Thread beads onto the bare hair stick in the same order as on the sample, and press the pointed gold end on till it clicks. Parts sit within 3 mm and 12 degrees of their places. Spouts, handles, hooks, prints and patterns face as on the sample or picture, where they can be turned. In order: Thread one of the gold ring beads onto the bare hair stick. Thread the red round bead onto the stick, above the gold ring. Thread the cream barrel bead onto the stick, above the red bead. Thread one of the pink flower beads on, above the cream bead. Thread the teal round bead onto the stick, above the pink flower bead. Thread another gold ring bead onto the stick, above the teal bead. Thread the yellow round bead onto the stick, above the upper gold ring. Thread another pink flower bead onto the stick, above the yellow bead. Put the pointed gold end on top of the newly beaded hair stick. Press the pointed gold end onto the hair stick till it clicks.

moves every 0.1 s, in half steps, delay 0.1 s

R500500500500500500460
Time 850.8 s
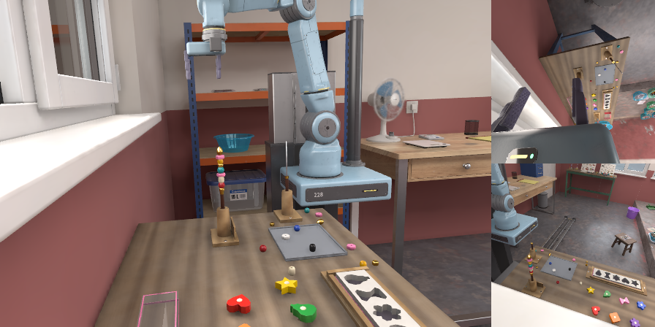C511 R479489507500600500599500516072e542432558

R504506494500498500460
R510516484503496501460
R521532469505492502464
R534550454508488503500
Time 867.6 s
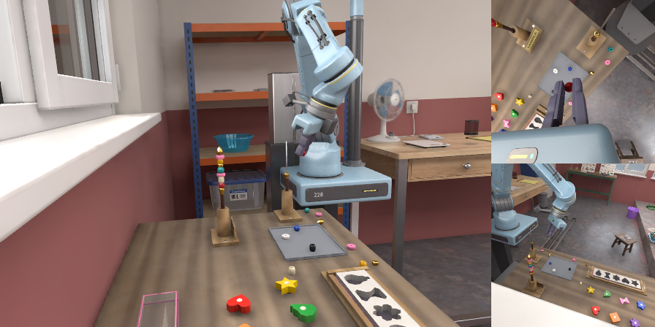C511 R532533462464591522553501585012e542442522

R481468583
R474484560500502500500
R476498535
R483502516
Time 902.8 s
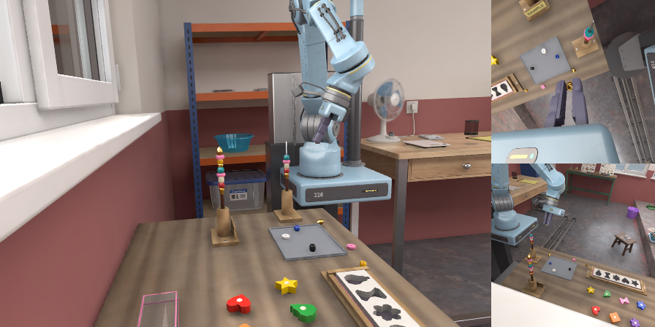C511 R540530470458591501504500600010e547436534

R440492536
R458500519
R477502508
R490502502
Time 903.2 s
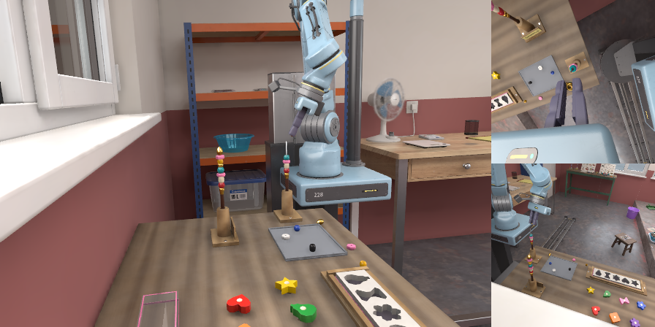C511 R527528479458591502505500600010e549433544

R497500499
hold
hold
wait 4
R492506501
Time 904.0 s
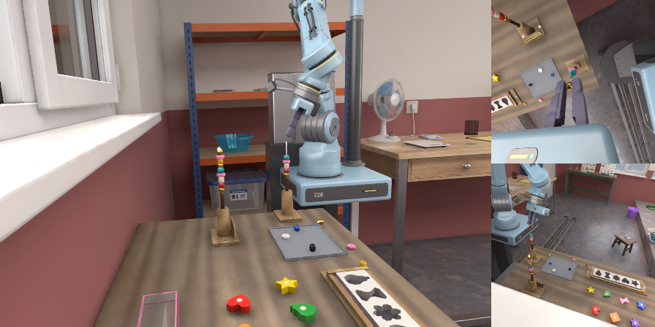C511 R526528479458591502505500600010e549433544

R486510502
R487512501
R494510501
R498510501
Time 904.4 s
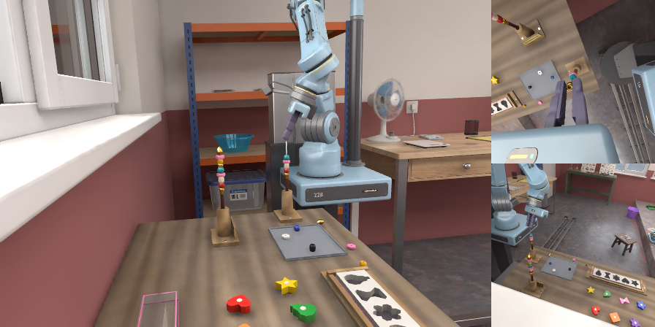C511 R523530480458591502505500600010e547433543

R500510500
hold
hold
hold
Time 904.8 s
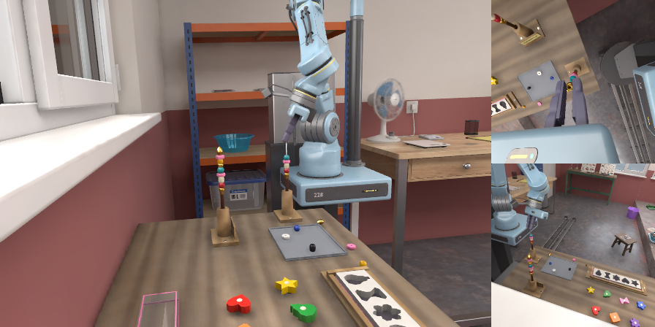C511 R523531480458591502505500600010e547434542

R500516500
R500532500
R499538498
R501532497500500500514
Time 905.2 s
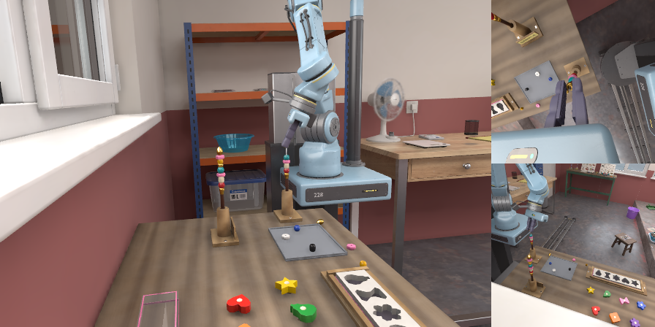C511 R523536479458591502505500600010e545435540

R500520500
hold
hold
hold
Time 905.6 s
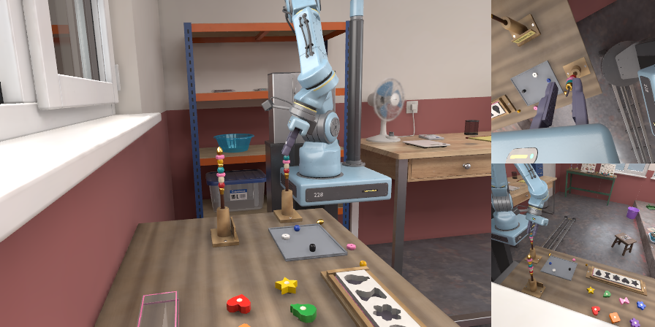C511 R523539479458591502505500600024e543436536

hold
hold
hold
R512492503
R528484505500502500500
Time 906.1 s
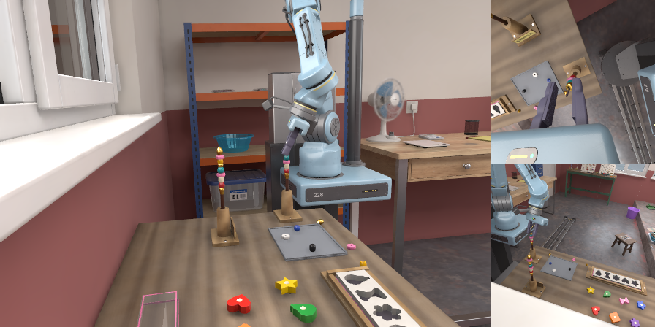C511 R523539479458591502505500600024e543436537

R547476496499508498500
R560472482499514494500
R570478460500524489500
R568492441499532487500e482522445
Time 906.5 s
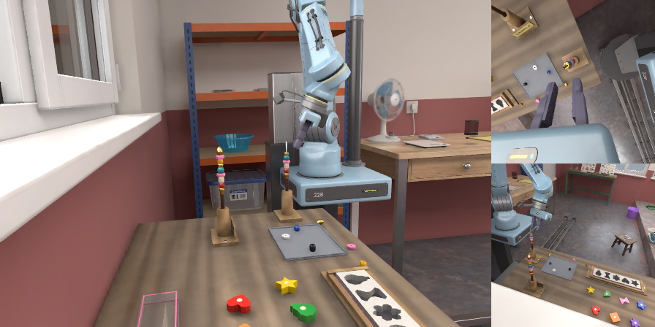C511 R533534478460591504510500599024e547435538

R560508424496536486500e472534425
R551518418496538486500
R540526414496538486500
R530534412494540487500
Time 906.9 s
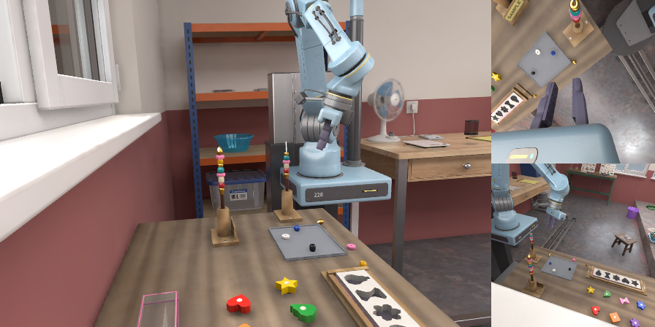C511 R546535463471595511536500593024e543441523

R523538410492540488500
R520540408491540489500
R514544410491540489500
R512548415489538490500
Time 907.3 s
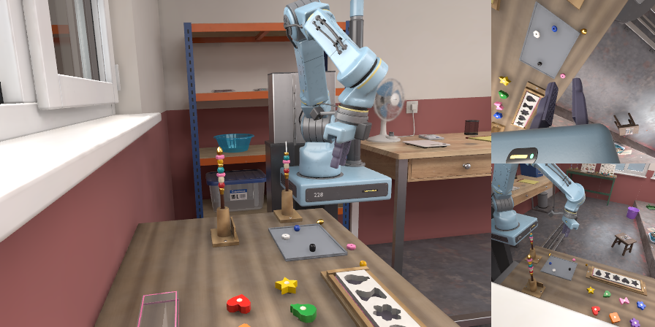C511 R552543444483598513562500578024e540453505

R509554419490536492500
R509558419490536492500e492566440
R506564421489536494500e494570443
R506566425489534494500
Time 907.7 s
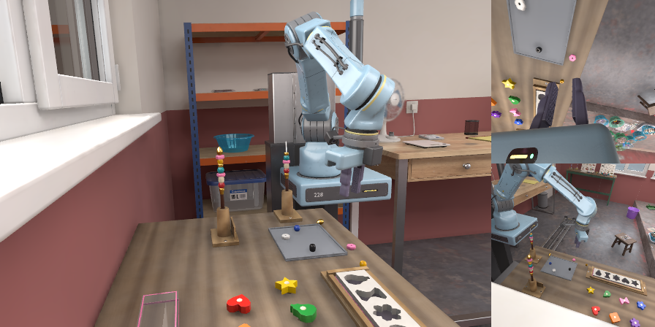C511 R555554425494599510582500557024e539467491

R506568431489532496500
R504568441489530496500
R502554462490522498500
R500534480493514499500
